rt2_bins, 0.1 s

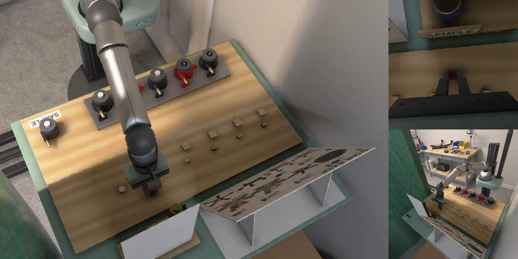R 789 -162 826, 24 0 -97, -1 -100 0, 17. Camera 1214 -358 1988, -41 30 -86, 49 87 7

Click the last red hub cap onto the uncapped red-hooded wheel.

0 128 128 133 128 128 128 239
